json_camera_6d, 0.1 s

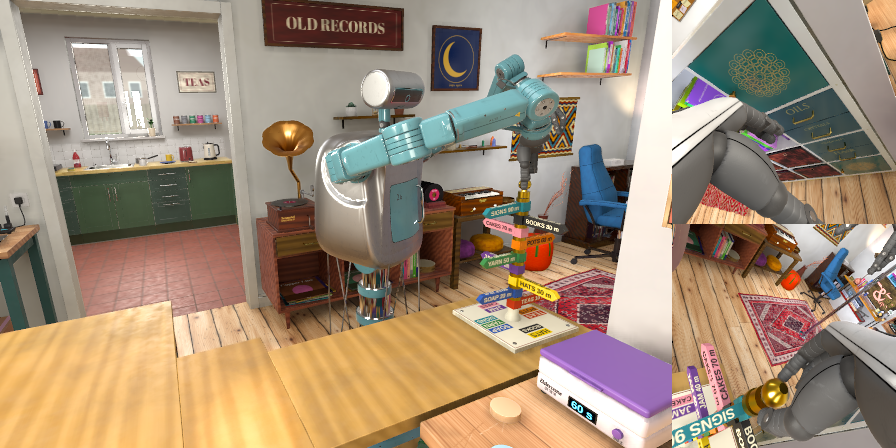R 470 -103 979, 4 96 27, 51 -25 82, 21, tips 15 22 124, 15 72 125, 7 43 74. L 639 -294 1247, 3 96 26, -80 -13 58, 96, tips 15 12 123, 21 -106 124, 4 -106 125. Base. Camera 559, -3 -96 -26
{"right": {"position": [0.470, -0.103, 0.979], "rotation": [-0.857, -0.107, 0.504, 0.514, -0.250, 0.820], "gripper": 0.021, "thumb": [0.015, 0.022, 0.124], "index": [0.015, 0.072, 0.125], "middle": [0.007, 0.043, 0.074]}, "left": {"position": [0.639, -0.294, 1.247], "rotation": [-0.592, 0.231, -0.772, -0.805, -0.129, 0.579], "gripper": 0.096, "thumb": [0.015, 0.012, 0.123], "index": [0.021, -0.106, 0.124], "middle": [0.004, -0.106, 0.125]}, "base": [0.000, 0.000, 0.000]}

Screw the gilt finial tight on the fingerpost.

{"right": {"position": [0.470, -0.102, 0.979], "rotation": [-0.986, -0.006, 0.165, 0.161, -0.263, 0.951], "gripper": 0.015, "thumb": [0.015, 0.026, 0.124], "index": [0.015, 0.068, 0.125], "middle": [0.007, 0.044, 0.074]}, "left": {"position": [0.639, -0.294, 1.247], "rotation": [-0.593, 0.230, -0.772, -0.804, -0.130, 0.580], "gripper": 0.096, "thumb": [0.015, 0.012, 0.123], "index": [0.021, -0.106, 0.124], "middle": [0.004, -0.106, 0.125]}, "base": [0.000, 0.000, 0.000]}
